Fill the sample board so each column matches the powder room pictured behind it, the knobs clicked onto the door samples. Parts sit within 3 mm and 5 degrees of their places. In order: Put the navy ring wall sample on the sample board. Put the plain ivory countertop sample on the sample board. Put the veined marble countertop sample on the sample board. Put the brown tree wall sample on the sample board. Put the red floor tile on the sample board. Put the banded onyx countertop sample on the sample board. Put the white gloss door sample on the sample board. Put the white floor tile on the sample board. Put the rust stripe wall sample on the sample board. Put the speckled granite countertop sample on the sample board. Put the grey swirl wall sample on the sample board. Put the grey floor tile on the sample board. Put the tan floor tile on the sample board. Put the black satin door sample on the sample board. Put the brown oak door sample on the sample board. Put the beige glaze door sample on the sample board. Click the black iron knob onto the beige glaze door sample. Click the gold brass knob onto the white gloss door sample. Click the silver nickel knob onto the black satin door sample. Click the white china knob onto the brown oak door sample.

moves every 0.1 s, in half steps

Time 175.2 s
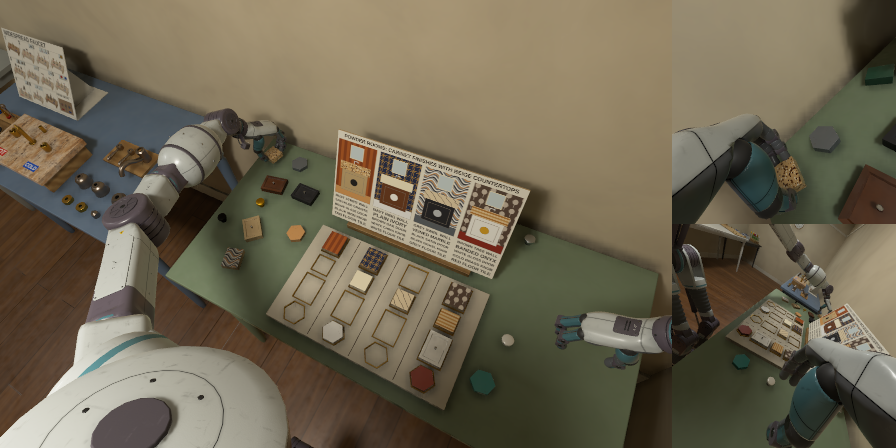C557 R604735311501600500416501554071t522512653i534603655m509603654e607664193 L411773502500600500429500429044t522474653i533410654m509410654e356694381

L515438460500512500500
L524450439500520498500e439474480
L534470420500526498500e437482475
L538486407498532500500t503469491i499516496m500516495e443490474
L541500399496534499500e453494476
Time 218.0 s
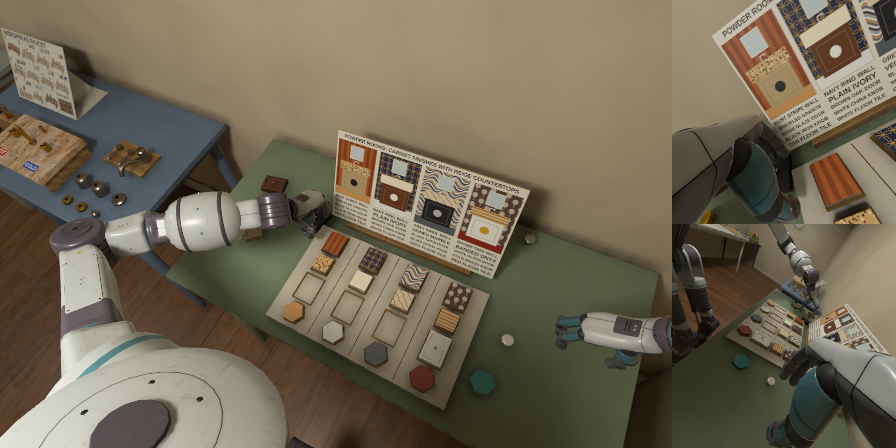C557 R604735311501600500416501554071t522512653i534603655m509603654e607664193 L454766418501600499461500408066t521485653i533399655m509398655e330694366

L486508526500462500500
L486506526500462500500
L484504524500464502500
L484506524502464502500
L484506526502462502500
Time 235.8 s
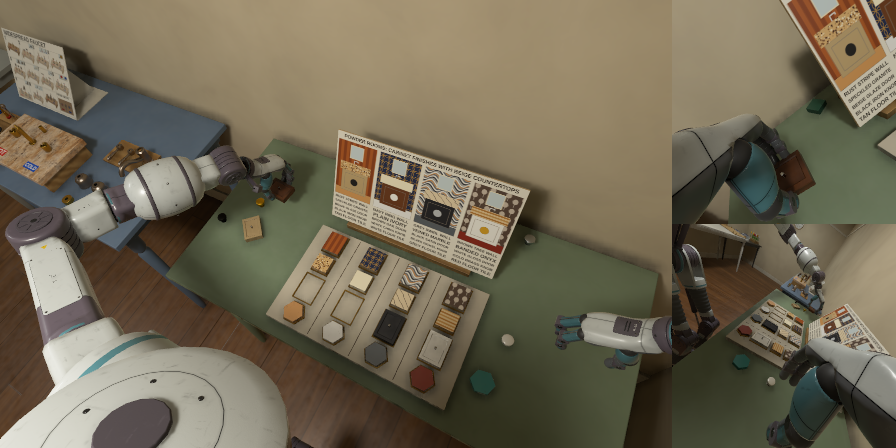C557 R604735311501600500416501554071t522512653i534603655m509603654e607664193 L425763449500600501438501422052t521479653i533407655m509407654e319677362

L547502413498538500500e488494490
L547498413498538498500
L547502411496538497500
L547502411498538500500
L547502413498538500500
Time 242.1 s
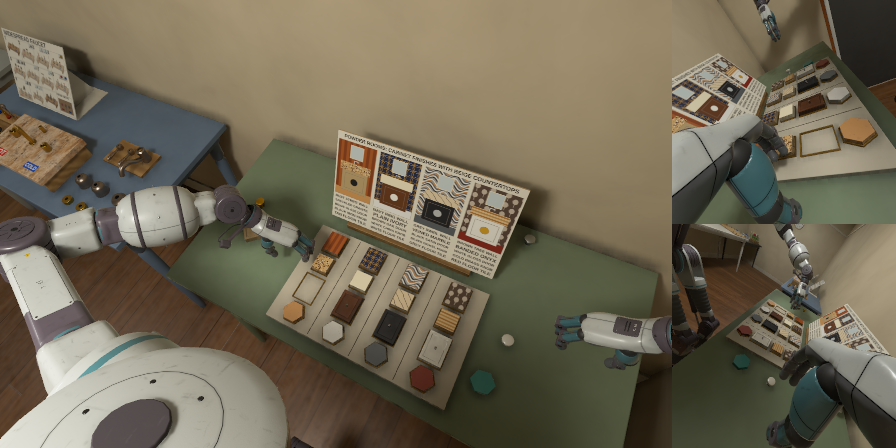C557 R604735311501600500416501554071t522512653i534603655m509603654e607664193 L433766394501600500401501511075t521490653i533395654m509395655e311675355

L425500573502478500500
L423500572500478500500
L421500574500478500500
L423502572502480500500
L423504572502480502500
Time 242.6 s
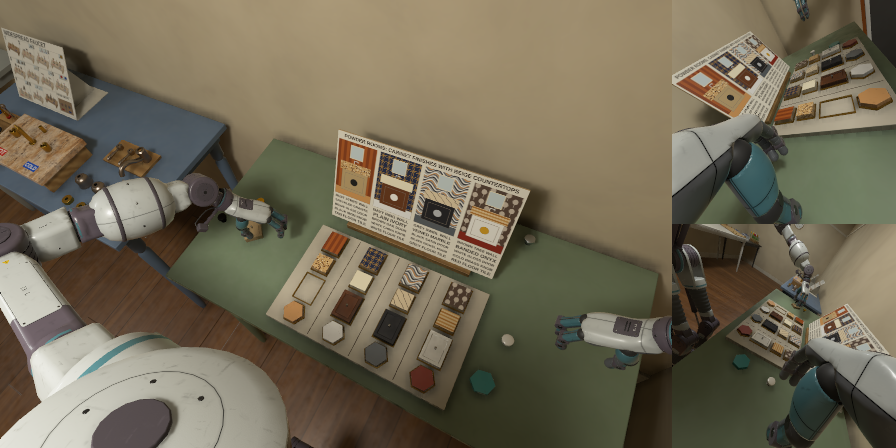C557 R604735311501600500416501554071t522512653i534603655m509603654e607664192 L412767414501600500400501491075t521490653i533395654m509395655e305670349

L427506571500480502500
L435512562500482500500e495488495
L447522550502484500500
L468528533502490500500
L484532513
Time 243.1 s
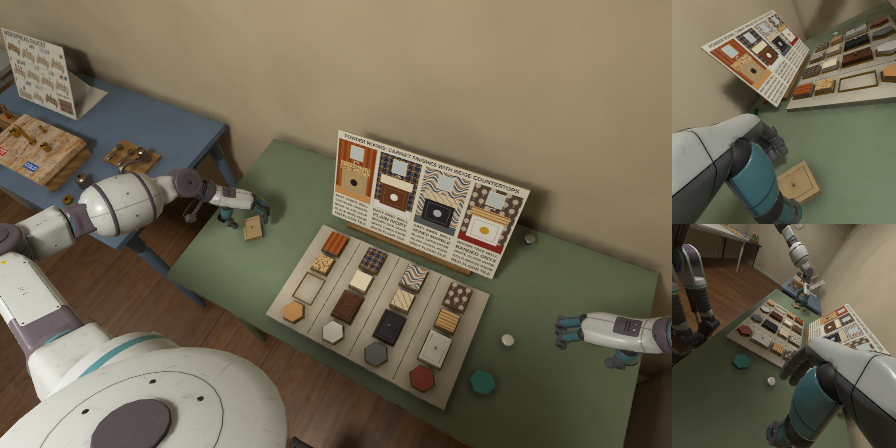C557 R604735311501600500416501554071t522512653i534603655m509603654e607664193 L398772427501600500402501478075t521490653i533395654m509395655e304669348

L495520505
hold
hold
hold
L500512498
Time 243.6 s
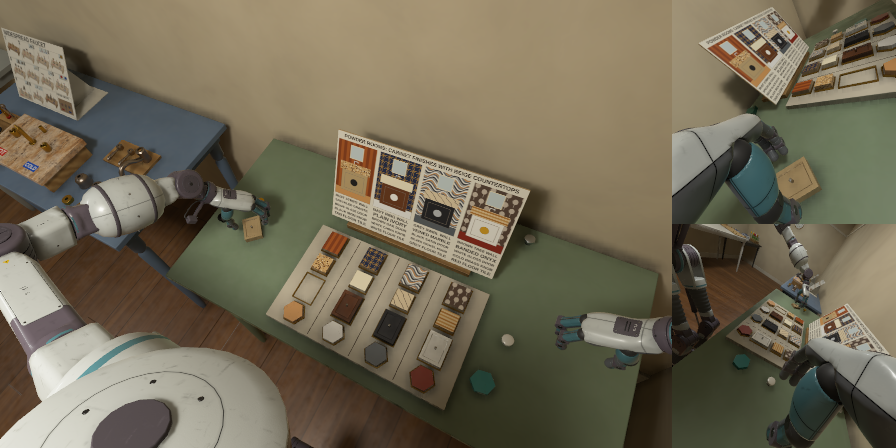C557 R604735311501600500416501554071t522512653i534603655m509603654e607664193 L398774428501600500402501478075t521490653i533395654m509395655e305670348

L500526498500498502500
L500532498
L502528500502500500500
L500518498
hold
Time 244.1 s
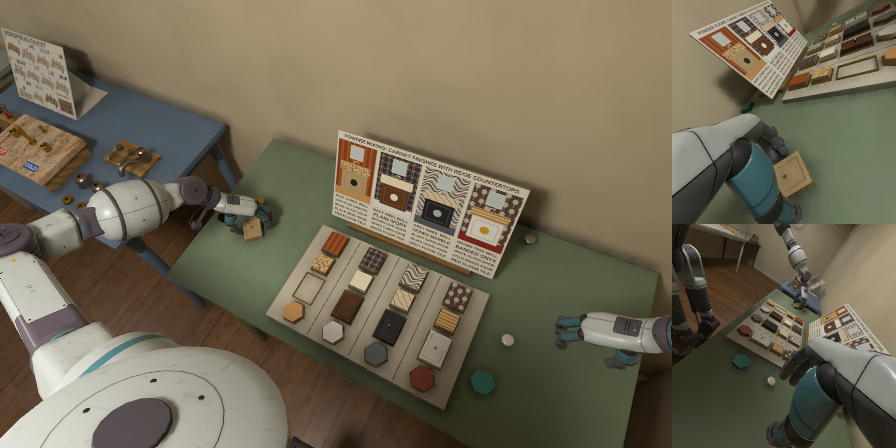C557 R604735311501600500416501554071t522512653i534603655m509603654e607664193 L398780427500600501403500477075t521490653i533395654m509395655e306672350

hold
hold
Lt500497500i500502500m500502500
L502502502t500494500i500506500m500505500
Lt500491500i500509500m500509500
Lt500489500i500510500m500510500
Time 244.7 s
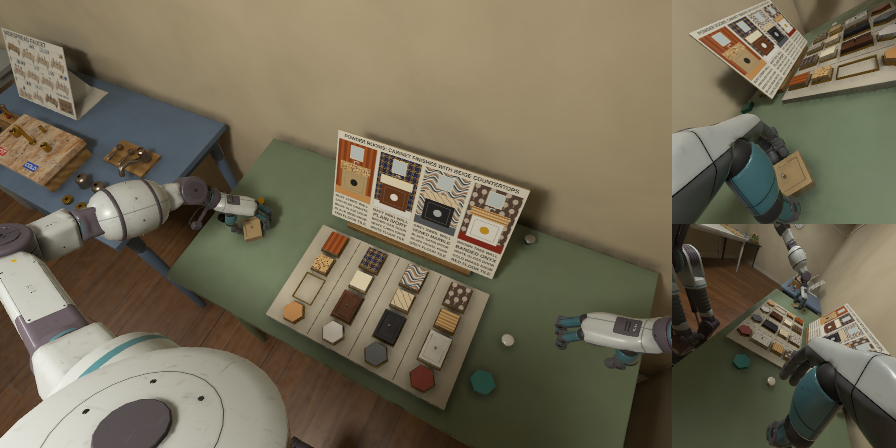C557 R604735311501600500416501554071t522512653i534603655m509603654e607664193 L398780427500600501403500477064t521485653i533401654m509400655e306672350

Lt500489500i500510500m500511500
Lt500497500i501500500m500505500
Lt500496500i500502500m500502499
L498498500t501482497i499508499m499508497
L500486500t502469493i498515497m499514495
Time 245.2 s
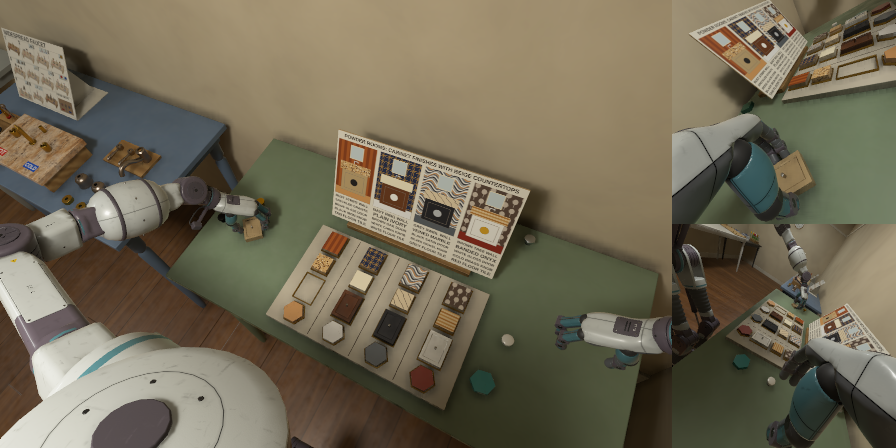C557 R604735311501600500416501554071t522512653i534603655m509603654e607664193 L398780427500600501403500477054t521480653i534406655m509406655e306672350

L502472498t503467492i499516497m499515495
L508456491500504500500t503466491i499519496m499518495
L515448480500508500500t503466492
L531452463500512500500
L545464447498518500500i498518497
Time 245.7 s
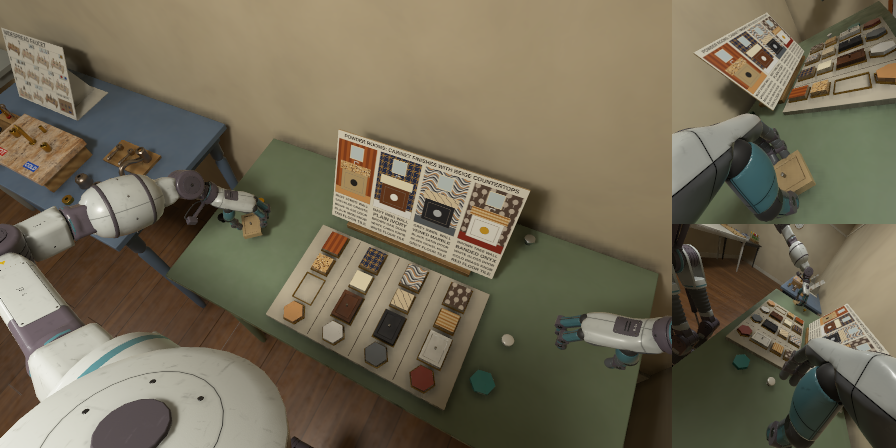C557 R604735311501600500416501554071t522512653i534603655m509603654e607664193 L402769423500600501402500483052t522479653i534407654m509407654e304668347

L560478435498524500500t502467492i498517497m500516496
L565490428498528500500t502469493i499516497
L567498424500530500500t502470493m500515496
L568500422500530500500t502471494i499515497
L566500422498530500500t502472494m499514496e519510521
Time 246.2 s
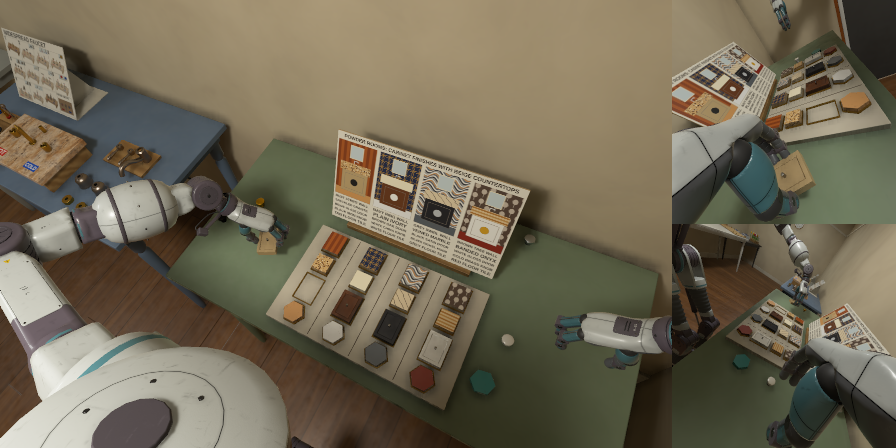C557 R604735311501600500416501554071t522512653i534603655m509603654e607664193 L419766404500600502400500508052t522479653i534407655m509407654e306670349

L566500422498528500500i498514497
L567498424498528500500
L568500422498528500500t502473494
L566500424498528500500t502472494
L565502426500528500500
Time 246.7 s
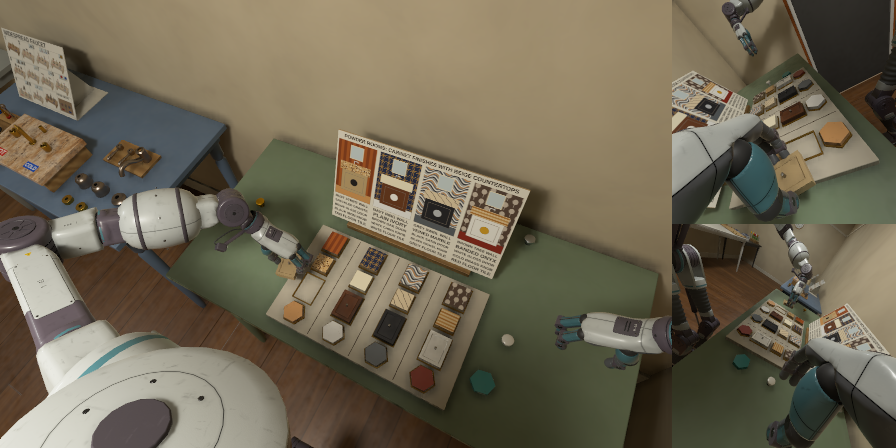C557 R604735311501600500416501554071t522512653i534603655m509603654e607664193 L436766383501600501406500533052t522479653i533407654m509407654e313675357

L558504435500526500500t502471494i499515497m500515496
L545506447498520500500
L530512465498514500500e525514520
L520516479e518508513
L508510491500504498500
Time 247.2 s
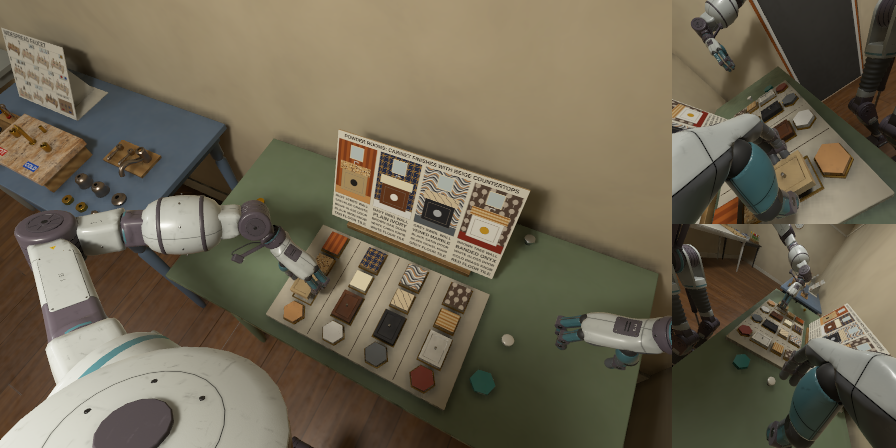C557 R604735311501600500416501554071t522512653i534603655m509603654e607664193 L447769370500600501412500548052t521479653i534407654m510407654e321681363

hold
L498502500498500500500
L500500500
hold
hold
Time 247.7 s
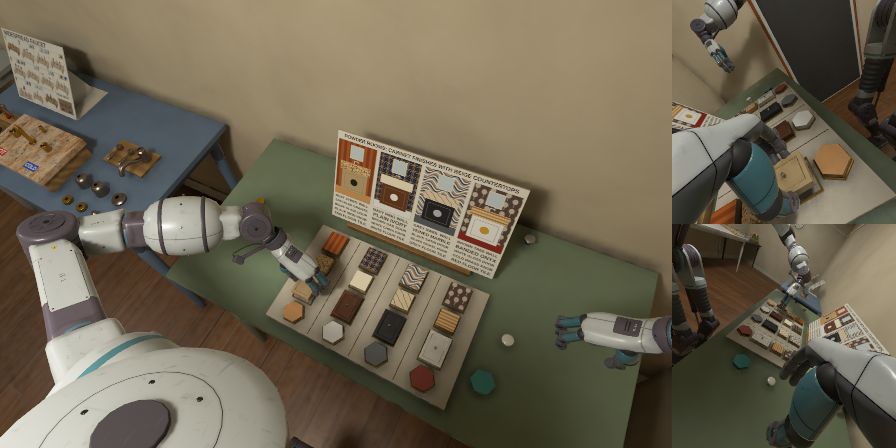C557 R604735311501600500416501554071t522512653i534603655m509603654e607664193 L447769370501600500413501549052t521479653i534407654m510407654e321681363

L502506500
L502512502500500502500
L500518502
L500520500
L500518500
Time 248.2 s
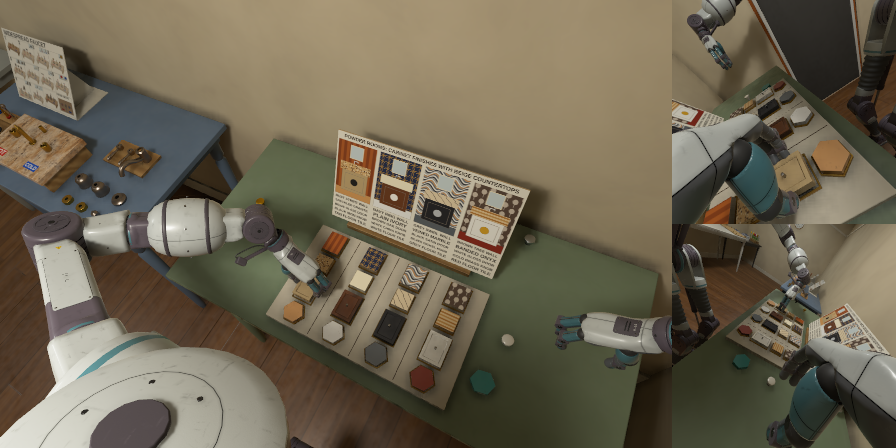C557 R604735311501600500416501554071t522512653i534603655m509603654e607664193 L448773370500600500413500549052t521479653i534407654m510407654e322683363

L500512500
L498510500
L500510500
L500508500
hold
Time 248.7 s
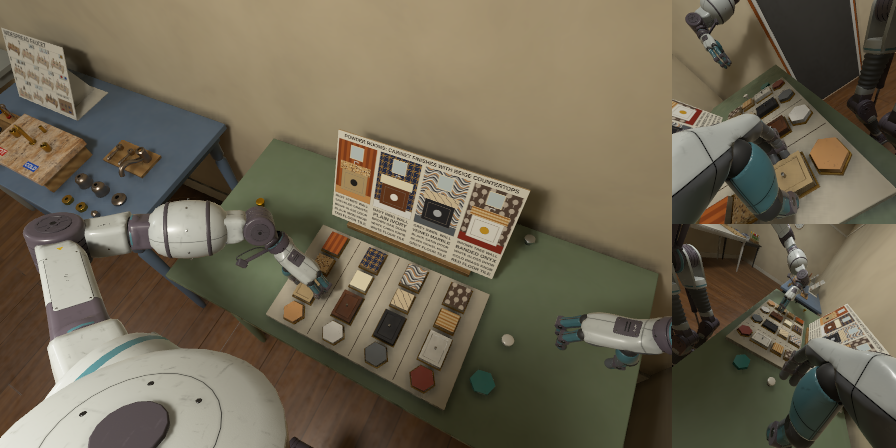C557 R604735311501600500416501554071t522512653i534603655m509603654e607664193 L447775370500600500413500549052t522479653i534407654m510407654e322684363

hold
hold
Lt502477496i499511498m499511497
L500498500t501492499i500504499m500504499
Lt500501500i500499500m500499500
hold
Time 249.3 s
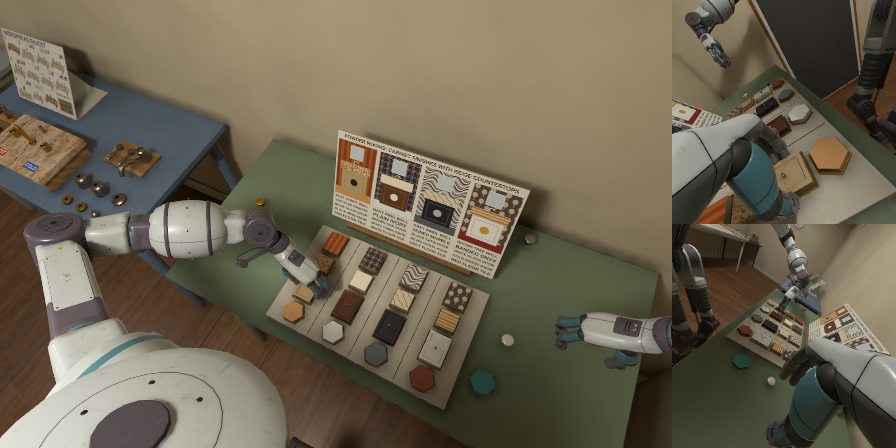C557 R604735311501600500416501554071t522512653i534603655m509603654e607664193 L448775370500600500413500549055t522481653i534406654m510406654e322684363

Li500499500m500499500
Lt500500499i500499500m500499500
L500500500t500502500i500497500m500497500
L500498500t500506500i500493500m500493500
L500484500
L500468502t500503500i500497500
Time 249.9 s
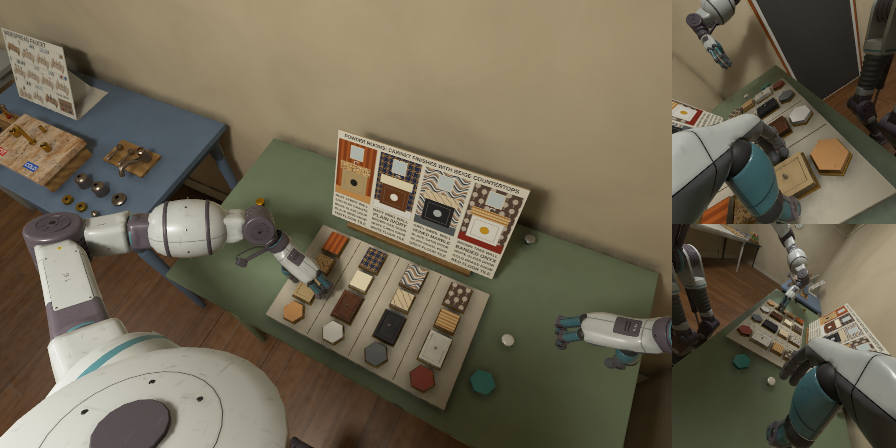C557 R604735311501600500416501554071t522512653i534603655m509603654e607664193 L448773370500600500413500549068t521487653i534399654m510398655e322683363

L495464505t499500500m499499500
L486472510t500499500
L469482525
L452490543
L435496558
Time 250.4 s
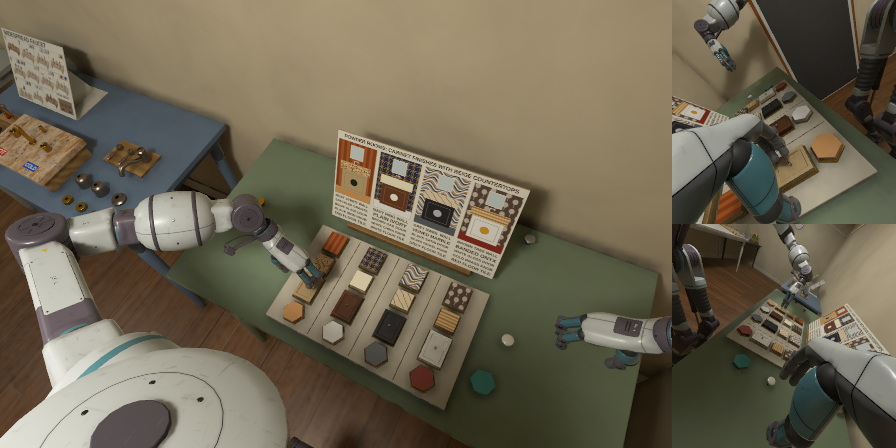C557 R605735311501600500416501554071t522512653i534603655m509603654e607664193 L440767377500600500413500549068t521486653i534399654m509398655e318679360

L426500569
L419504572498500500500e473476479
L421504574e478478484
L420502576e480482485
L419502574
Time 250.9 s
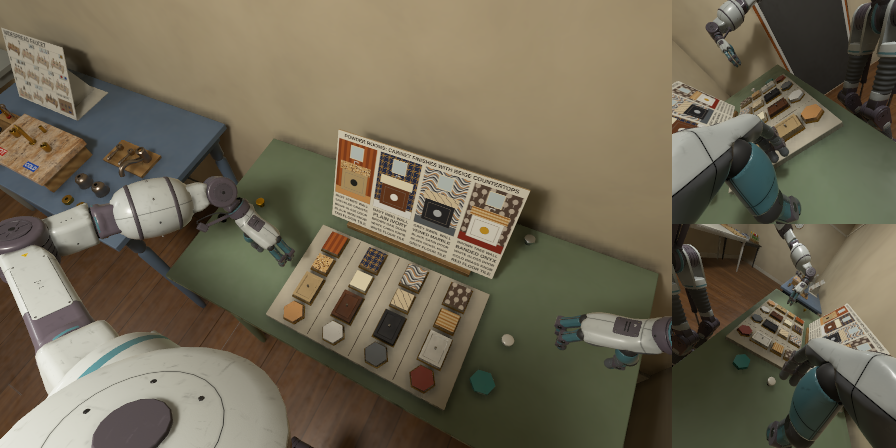C557 R604735311501600500416501554071t522512653i534603655m509603654e607664193 L418768397501600499413501549068t521486653i534399654m509398655e311674355

L419502574
L419506572
L421504574
L419504574
L419504574
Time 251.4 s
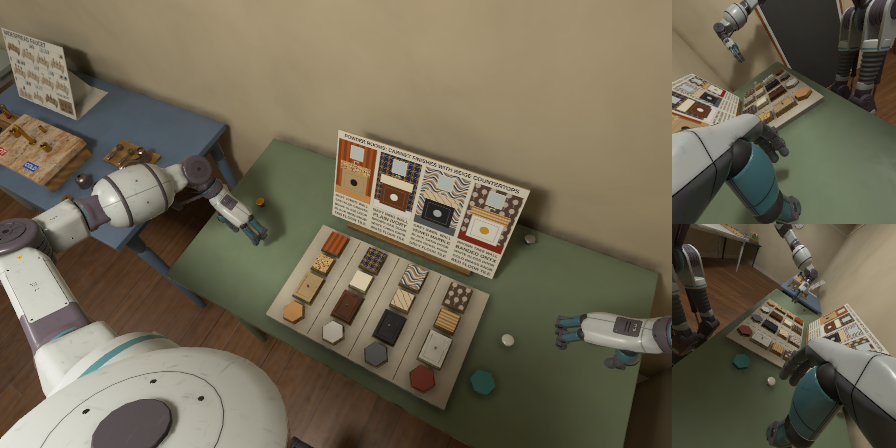C557 R604735311501600500416501554071t522512653i534603655m509603654e607664192 L396769416501600499413502549068t521486653i534399654m509398655e309673353

L419504574
L421504574e514502514
L423506572
L430508565
L438514555502500502500
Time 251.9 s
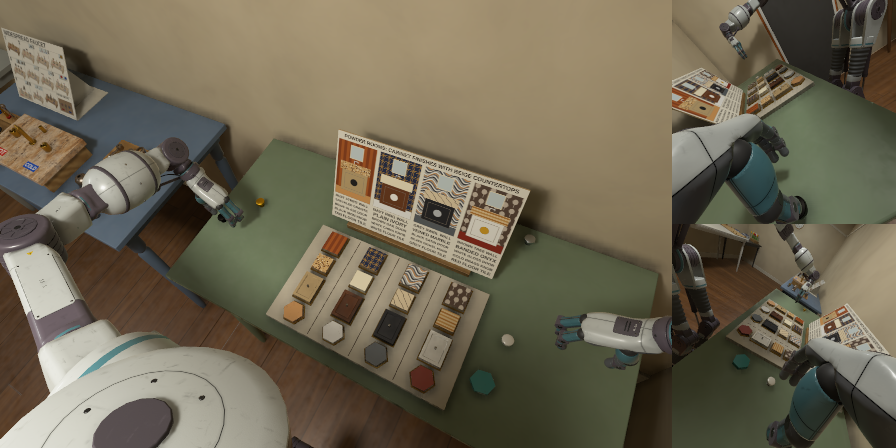C557 R604735311501600500416501554071t522512653i534603655m509603654e607664192 L376771435501600499413502549068t521486653i534399654m509398655e313675357

L457518539
L476520524
L490514511
hold
hold
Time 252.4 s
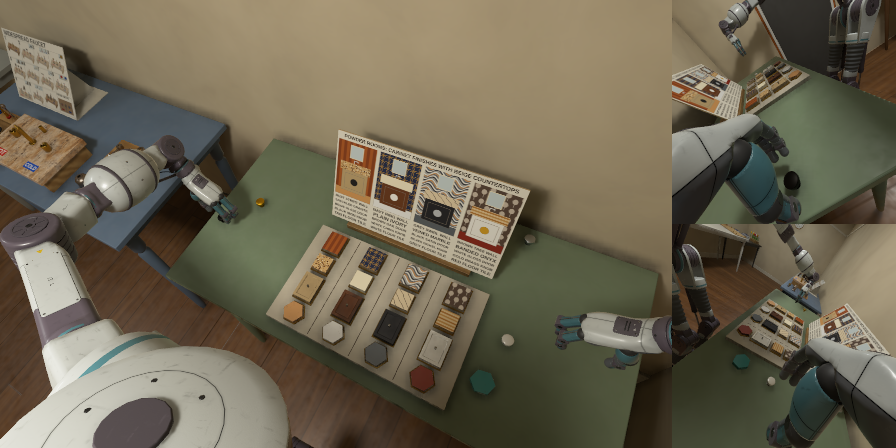C557 R604735311501600500416501554071t522512653i534603655m509603654e607664192 L371774440501600500413501549068t521486653i534399654m509398655e316678359

hold
L500512500t500498500i500502500m500502500
L500522500t500494500i500505500m500505500
L500526498t500491500i500505500m500508500
L500522500t500495500i500505500m500505500
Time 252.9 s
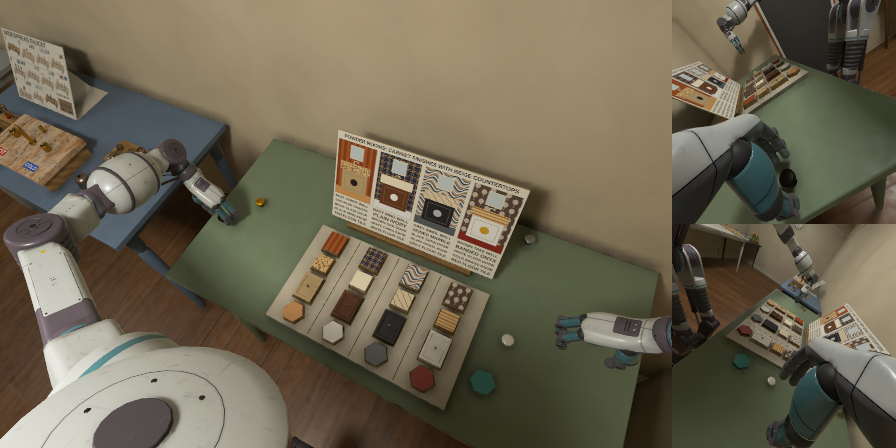C557 R604735311501600500416501554071t522512653i534603655m509603654e607665193 L371778439500600500413500549055t521479653i534403654m509404655e317679360

L500512500t500496500i500505500m500505500
Lt500497500i500505500m500504500
Lt500497500
Lt500495499i499502500m500503499
L500502500t499500500i500501500m500502500
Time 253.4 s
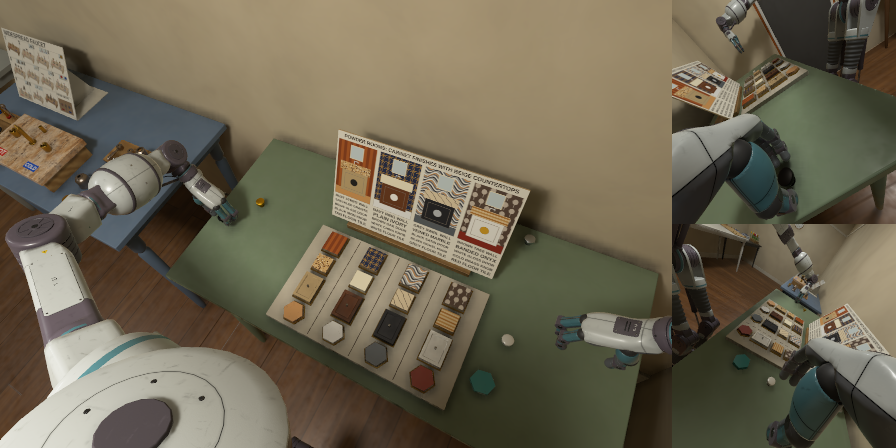C557 R604735311501600500416501554071t522512653i534603655m509603654e607664192 L371779439500600500413500549045t522474653i534409654m509409654e317680360

Lt500498500i500504500m500504500
L500502500t500495500i500507500m500507500
Lt500491500i500510500m500510500
Lt500489500i500511500m500511500
Lt500490500i500510500m500505500
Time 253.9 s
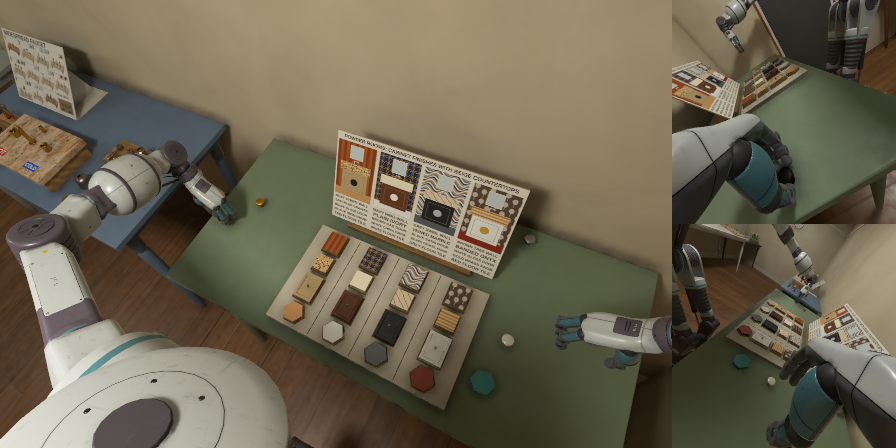C557 R604735311501600500416501554071t522512653i534603655m509603654e607664193 L371779439500600500413500549024t521465653i534421655m509421655e317680360

Lt500492500i500504500m500504500
Lt500497499m500503499
L502500500t502485495i498507497m500509496
L502488500t503474491i498514495m499514494
L502470498t503472490i498514495m499514494
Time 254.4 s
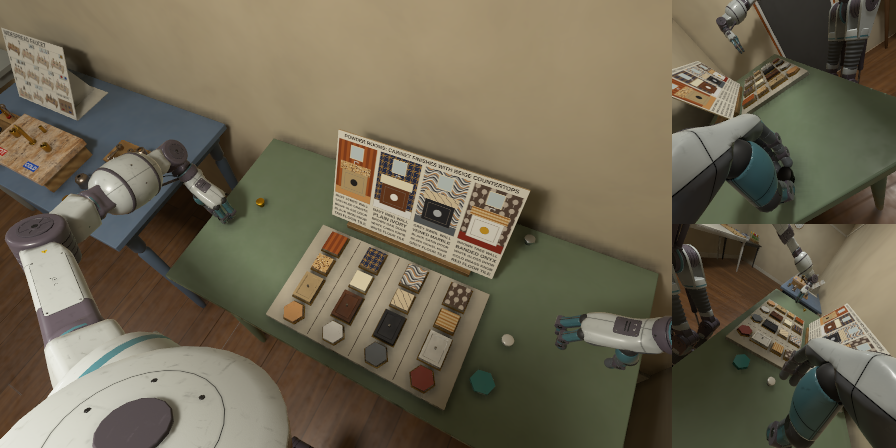C557 R604735311501600500416501554071t522512653i534603655m509603654e607665192 L371777439500600500413500549019t522463653i534424654m509423654e317680360

L508450491t503470490i498516495m499516494
L519440481e478466484
L539442464
L557454449t502473490i497514495m500514493
L570474435t502475491i497512495m500513494
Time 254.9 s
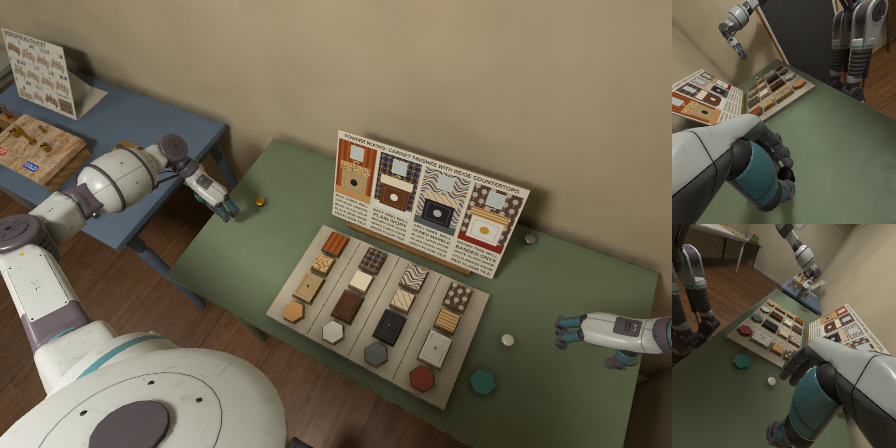C557 R604735311501600500416501554071t522512653i534603655m509603654e607664193 L381764430500600501413500549018t522463653i534425654m509424654e311673355

L576486432t502477492i497511496
L579496430t502478493m499512495
L579498430t502479493m499511495
L579498430
L579500428
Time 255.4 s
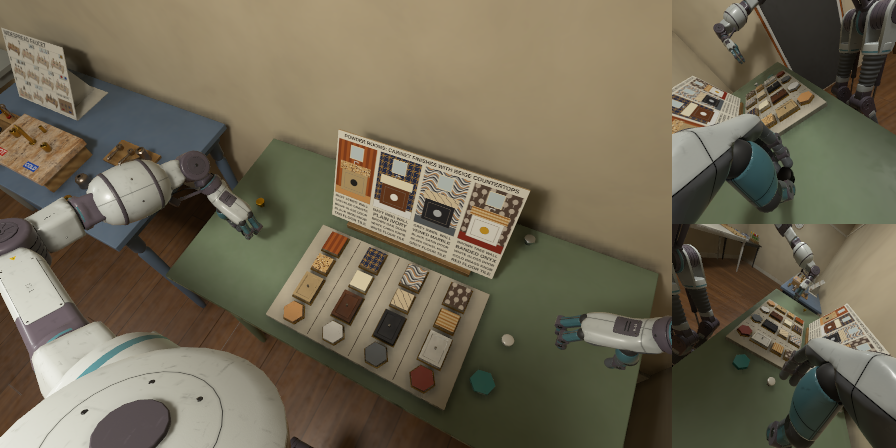C557 R604735311501600500416501554071t522512653i534603655m509603654e607664193 L402763411500600500413500549019t522463653i534424654m508424654e308671352

L579500428t502477493m500512495e503498505
L579500430
L581498430t502476492i498512496
L579500430
L579500430
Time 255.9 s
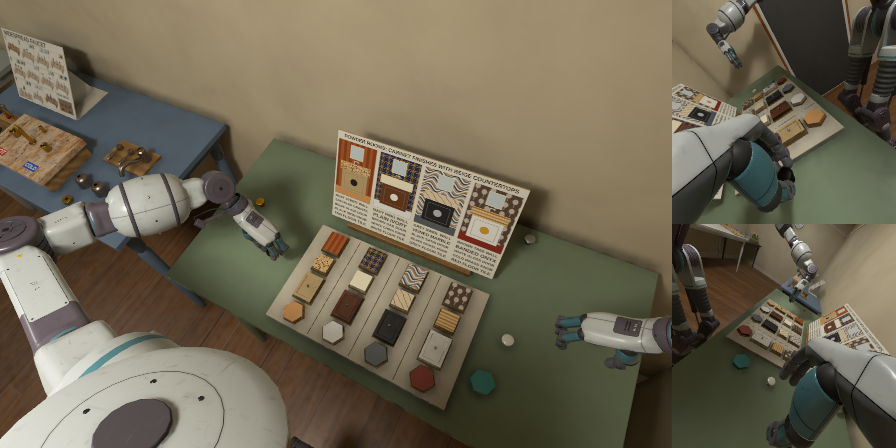C557 R604735311501600500416501554071t522512653i534603655m509603654e607664193 L423763392500600500413500549019t522463653i534424654m509424654e310672354

L579500428
L579500428e525514522
L576502432e528514525
L569504439
L558508447
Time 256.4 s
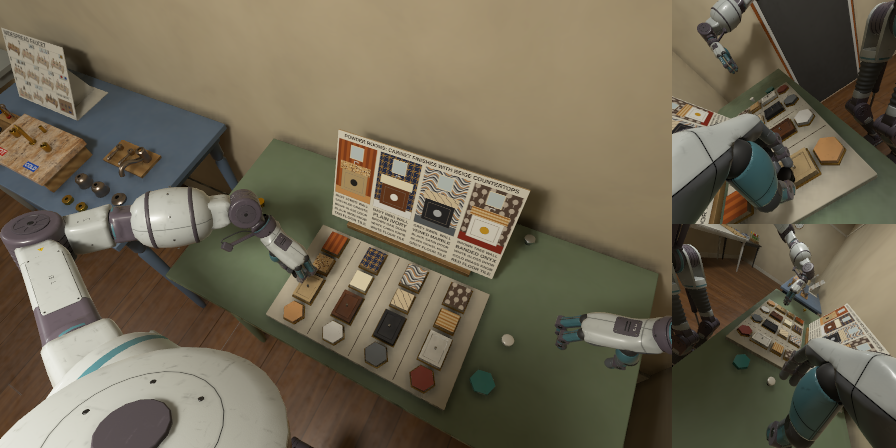C557 R605735311501600500416501554071t522512653i534603655m509603654e607664193 L443763375500600500413500549019t522463653i534424654m509424654e317677360

L541512462
L524514478
L510510489
hold
hold
hold
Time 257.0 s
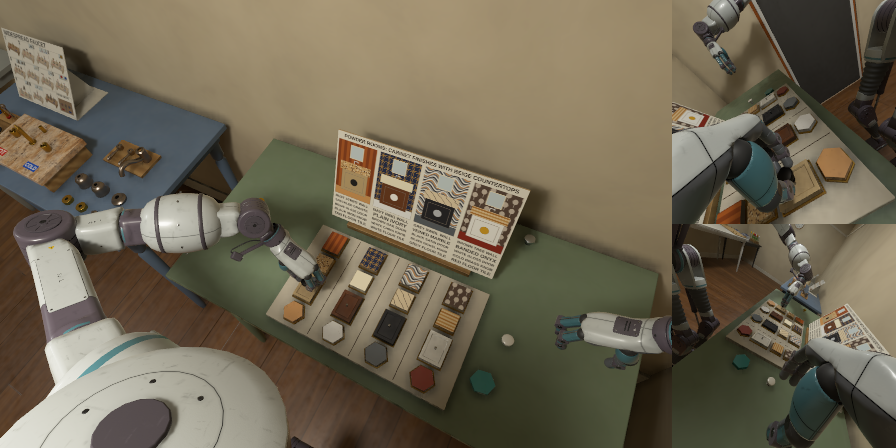C557 R604735311501600500416501554071t522512653i534603655m509603654e607664193 L447765370501600500413501549019t522463653i534424654m509424654e320680362

L500502500
L498504502
L498504502498500498500
L498504500
L500506500500500500500t501476493
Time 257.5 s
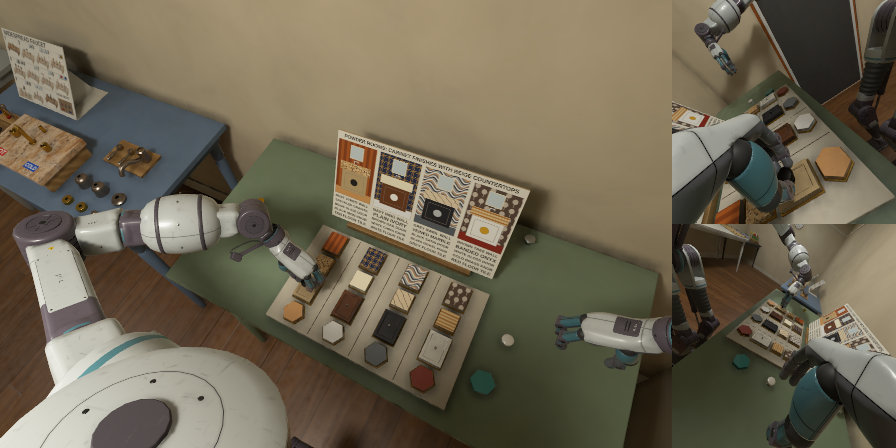C557 R604735311501600500416501554071t522512653i534603655m509603654e607664193 L447766370502600499413502549019t522463653i534424654m509424654e320681362

L500508500
L500508500
L500508500
Lt501477493i498511497
hold
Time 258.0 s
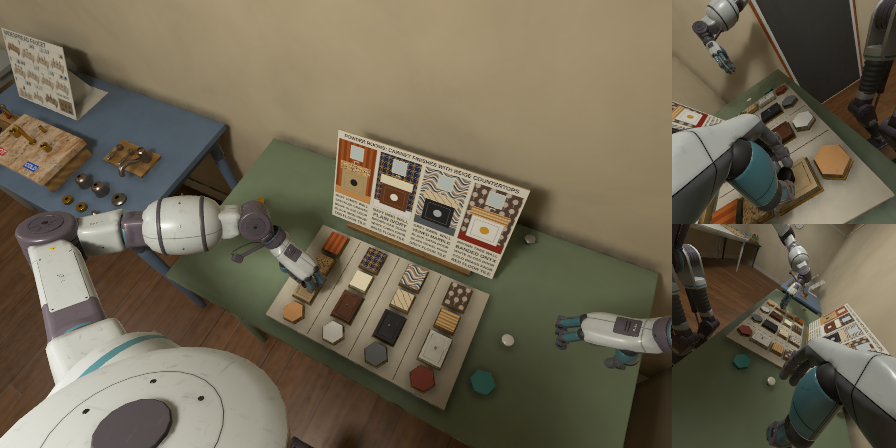C557 R604735311501600500416501554071t522512653i534603655m509603654e607664193 L447768370502600499413502549019t522463653i534424654m509424654e320681362

Lt501479493i498510497m499511495
hold
L500500500t500480494m500510496
L500504500
L500510500
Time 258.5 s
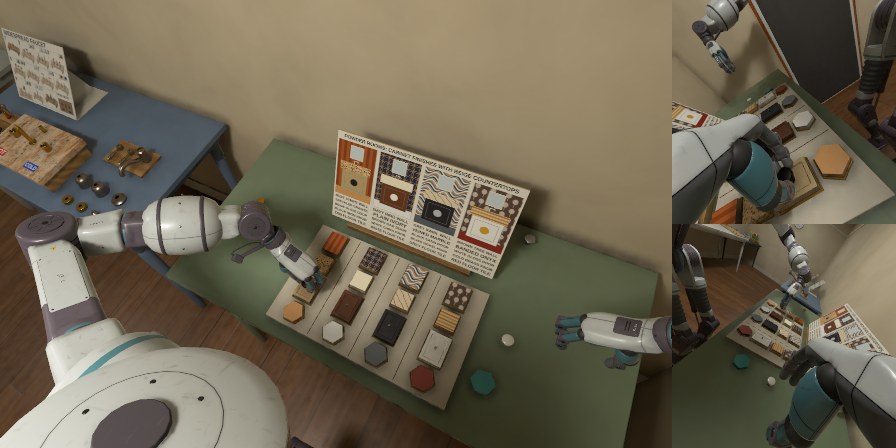C557 R604735311501600500416501554071t522512653i534603655m509603654e607664193 L447769370502600499413502549019t521463653i534424655m509423655e320681362

L500514500
L500514500
L500516500
L500520500
L500524500
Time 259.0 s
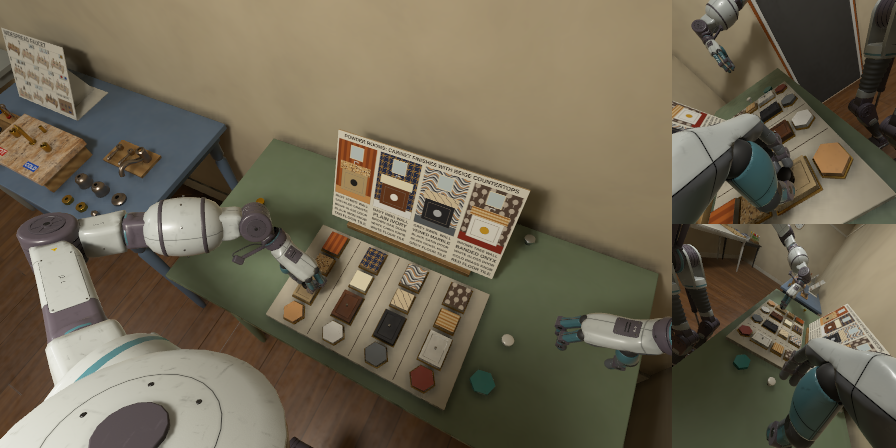C557 R604735311501600500416501554071t522512653i534603655m509603654e607664193 L447770370502600500413502549019t521464653i534425654m509424654e321682362

L500524500t502478493i498510497m499511496
L498524502t503476493i498511497m499511496
L498522502t503474492i498511496m499511496
L498516502t503473491i498512496m500512495
L498508502
L500502502
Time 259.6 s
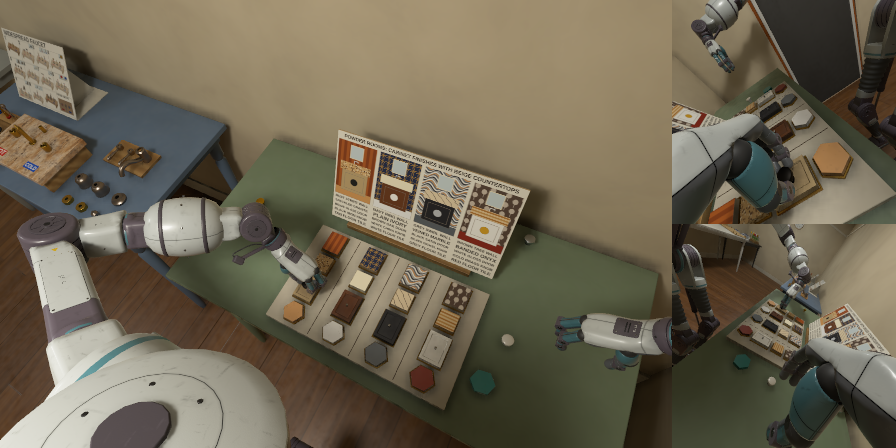C557 R604735311501600500416501554071t522512653i534603655m509603654e607664193 L447770370502600500413502549019t521464653i534425654m509425654e321682362

L500498500
L498494500
L498492500
L500494500t502475492i498512496m499512495
hold
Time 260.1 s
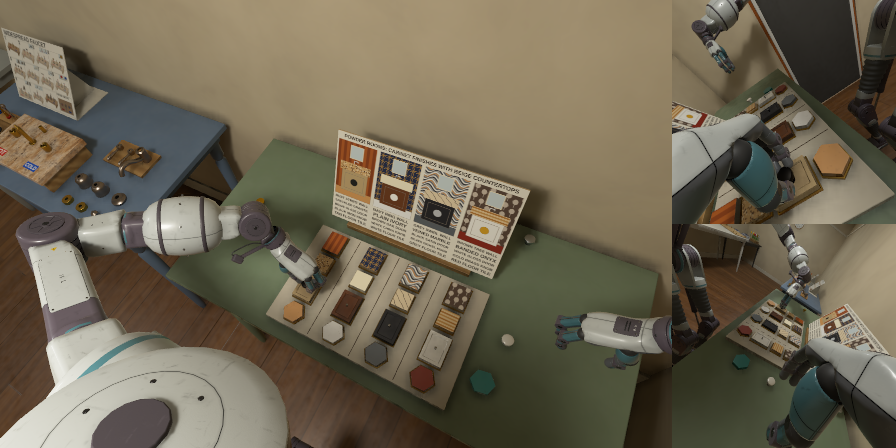C557 R604735311501600500416501554071t522512653i534603655m509603654e607664193 L447769370502600499413502549019t522464653i534425654m509424654e320682362

Lt502477492i498511496
Lt502477493m499511495
Lt501483495i498508497m500508497
L500504500t500494499i499503499m500503499
L500506500t500501500i500499500m501500500
Lm500499500
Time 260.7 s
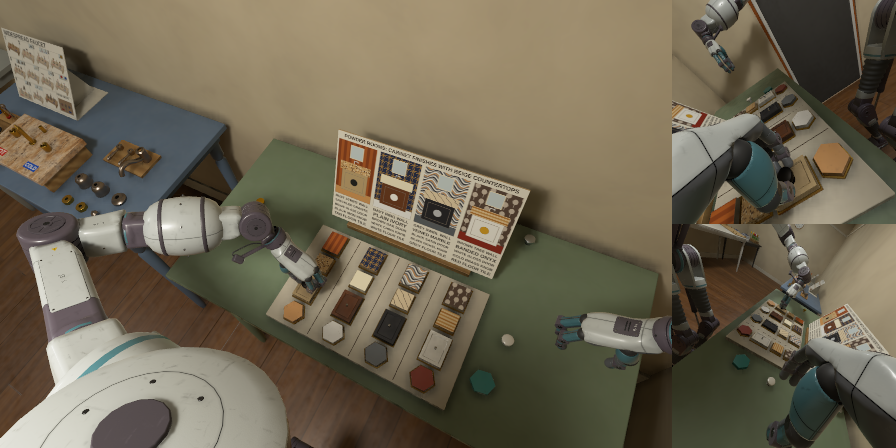C557 R604735311501600500416501554071t522512653i534603655m509603654e607664193 L447770370502600499413502549021t521465653i534424654m509423654e320682362

L500502500i500499500
Lt500500499m500499500
Lt500502500i500497500m500497500
Lt500506500i500491500m500491500
L500498500t500510501i499487500m500488500
L500484500t500509500i499489500m500490500e500488502
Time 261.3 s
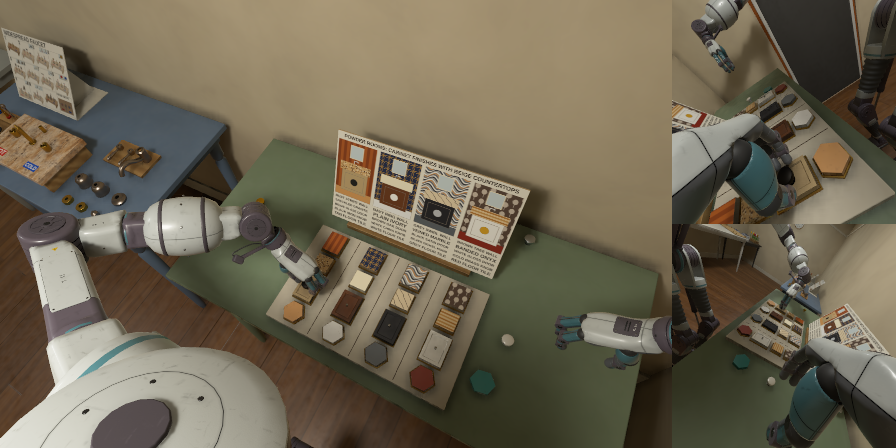C557 R604735311501600500416501554071t522512653i534603655m509603654e607664193 L447770370502600499413502549037t521472653i534415655m509414654e320682362

L500470500t500504500
L494470509
L488480520
L477490541
L465496561
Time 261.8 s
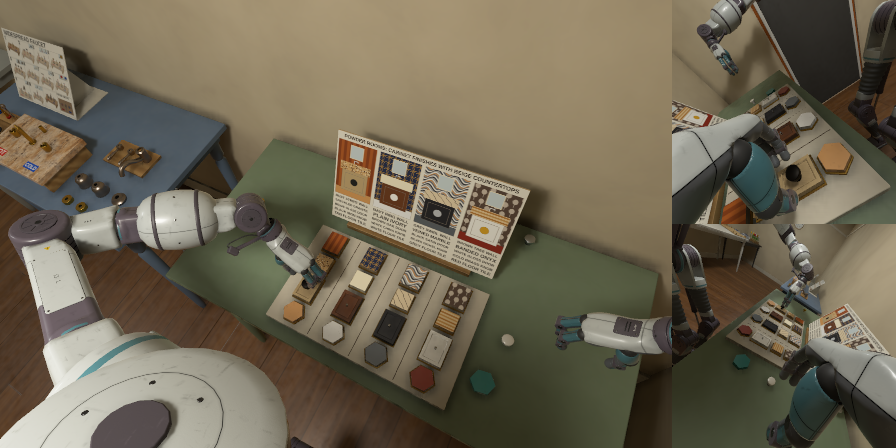C557 R604735311501600500416501554071t522512653i534603655m509603654e607664193 L445764375502600500413502549047t521476653i534409655m509409654e319679361

L456502580
L452506591
L450508595500500502500
L450508595e507496507
L450508595e509496510
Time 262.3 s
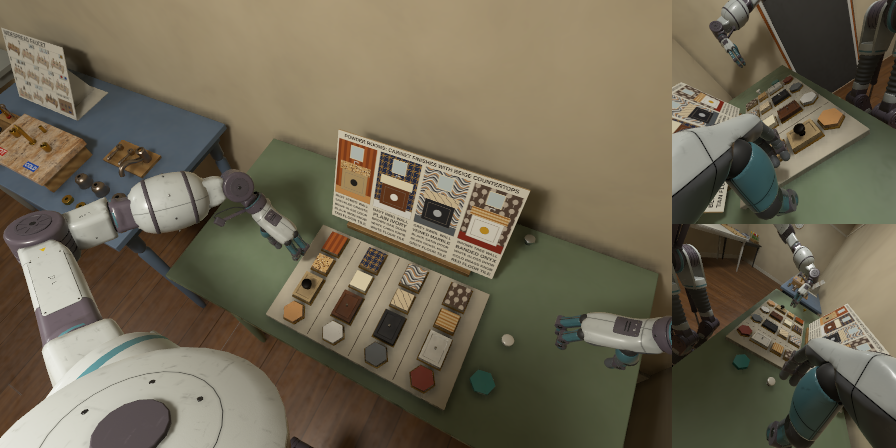C557 R604735311501600500416501554071t522512653i534603655m509603654e607664193 L432765398502600499413502549047t521476653i534409655m509409654e318678361

L449508597e512502510
L447508597e516506513
L447508597
L448510595
L450510595
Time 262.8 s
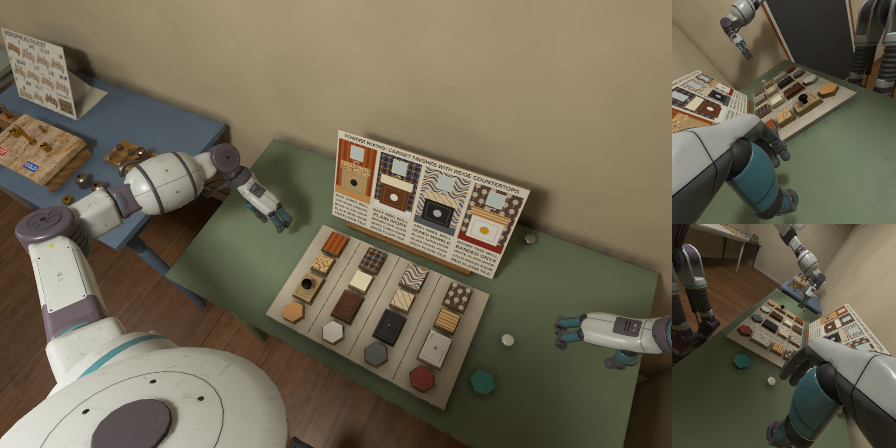C557 R604735311501600500416501554071t522512653i534603655m509603654e607664193 L418767424502600499413502549047t521476653i534409655m509409654e323680365

L449510597
L450512593e542512527
L453512585e542510527
L461514573e542512525
L473522550
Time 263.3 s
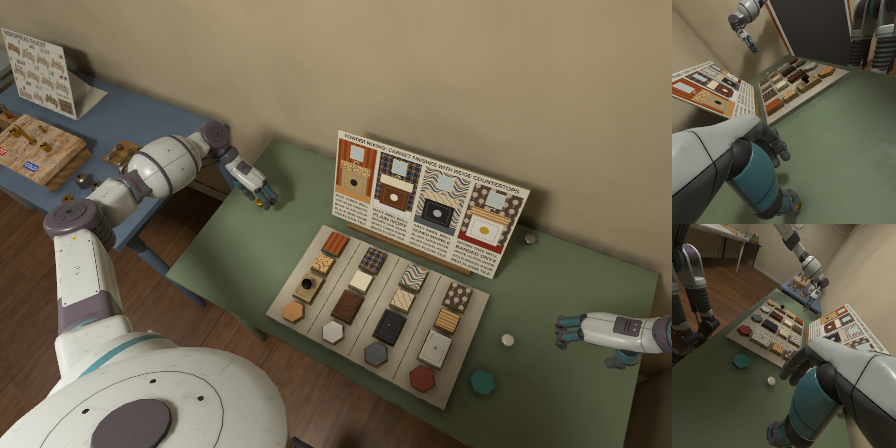C557 R604735311501600499416501554071t522512653i534603655m509603654e607664193 L405771448502600499413502549047t521476653i534409655m509409654e333684372

L485520532
L492516513
hold
hold
hold
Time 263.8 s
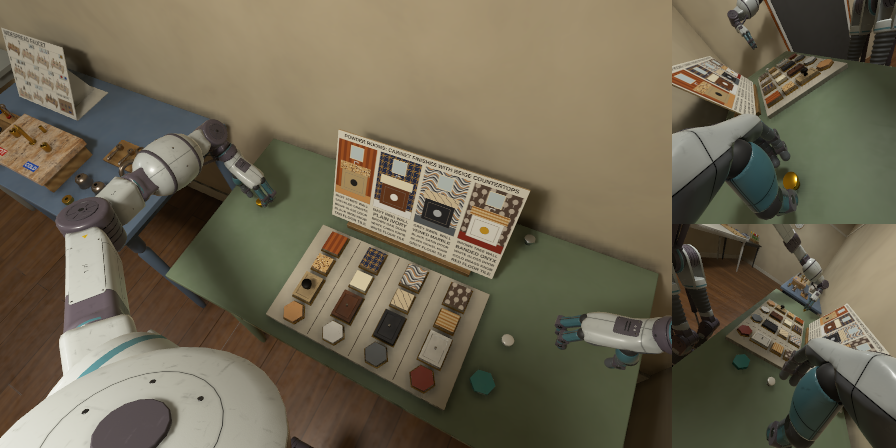C557 R604735311501600500416501554071t522512653i534603655m509603654e607664193 L402774452501600500413501549047t521476653i534409655m509409654e337686373

L502512500
L502522502502500500500
L502526502
L500520502
L500512500
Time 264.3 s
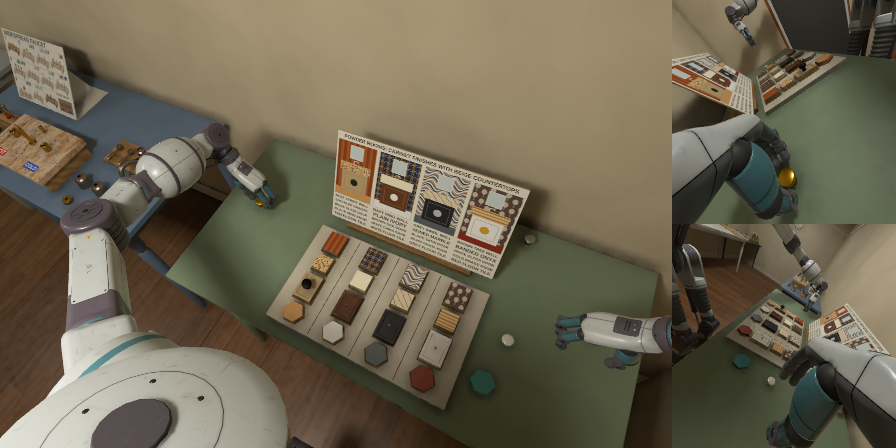C557 R604735311501600500416501554071t522512653i534603655m509603654e607664193 L403778452501600500413500549047t521476653i534409655m509409654e338688374

hold
hold
L500502498t500498500i500502500m500502500
L500504500t500494500i500505500m500505500
Lt500491500i500508500m500508500
